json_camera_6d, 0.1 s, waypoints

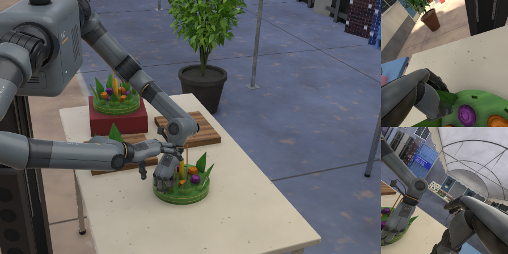R -96 113 1420, 36 62 70, 79 -60 12, 96, tips 17 -13 122, 29 106 123, 6 107 125, -18 107 121. L -86 207 1668, 12 74 66, 55 -60 58, 23, tips 16 -27 124, 25 -65 125, 6 -66 125, -13 -42 60. Base. Camera 1038, 3 -88 -47
{"right": {"position": [-0.096, 0.113, 1.420], "rotation": [-0.492, -0.508, 0.707, 0.792, -0.599, 0.120], "gripper": 0.096, "thumb": [0.017, -0.013, 0.122], "index": [0.029, 0.106, 0.123], "middle": [0.006, 0.107, 0.125], "ring": [-0.018, 0.107, 0.121]}, "left": {"position": [-0.086, 0.207, 1.668], "rotation": [-0.824, -0.293, 0.485, 0.553, -0.601, 0.577], "gripper": 0.023, "thumb": [0.016, -0.027, 0.124], "index": [0.025, -0.065, 0.125], "middle": [0.006, -0.066, 0.125], "ring": [-0.013, -0.042, 0.060]}, "base": [0.000, 0.000, 0.000]}

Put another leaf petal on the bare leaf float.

{"right": {"position": [-0.096, 0.113, 1.420], "rotation": [-0.503, -0.511, 0.697, 0.789, -0.600, 0.129], "gripper": 0.096, "thumb": [0.017, -0.013, 0.122], "index": [0.029, 0.106, 0.124], "middle": [0.006, 0.107, 0.125], "ring": [-0.018, 0.107, 0.121]}, "left": {"position": [-0.086, 0.207, 1.669], "rotation": [-0.824, -0.293, 0.485, 0.553, -0.601, 0.577], "gripper": 0.023, "thumb": [0.016, -0.028, 0.124], "index": [0.026, -0.066, 0.125], "middle": [0.006, -0.067, 0.125], "ring": [-0.013, -0.041, 0.065]}, "base": [0.000, 0.000, -0.001]}
